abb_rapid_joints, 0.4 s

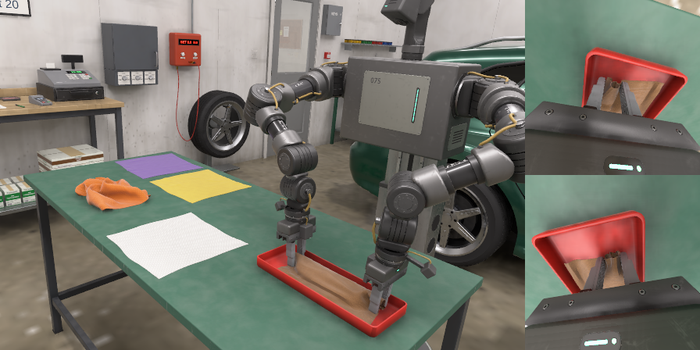R joints 83 1 -116 81 -59 -2 81, 502 -20 818, 0 7 -100, -100 1 0, 29. L joints 84 32 -116 95 -57 -6 61, 506 241 818, 0 -7 -100, 100 -1 0, 28. Torso joints 784. Base. Camera 1288 619 1389, -67 -67 -31, -72 69 5
T_ROB_R: MoveAbsJ [82.9,1.2,-115.9,80.6,-59.2,-2.5,80.7], vmax, fine, tool0;
T_ROB_R: g_MoveTo 28.5;
T_ROB_L: MoveAbsJ [83.7,31.8,-116.3,94.5,-57.2,-5.8,61.3], vmax, fine, tool0;
T_ROB_L: g_MoveTo 27.9;
Set_torso [784.0];
Set_base [0.0,0.0,0.0];

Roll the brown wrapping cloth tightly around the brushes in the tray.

T_ROB_R: MoveAbsJ [82.9,1.2,-115.9,80.6,-59.2,-2.4,80.6], vmax, fine, tool0;
T_ROB_L: MoveAbsJ [83.7,31.8,-116.3,94.5,-57.2,-5.8,61.2], vmax, fine, tool0;
T_ROB_L: g_MoveTo 30.9;
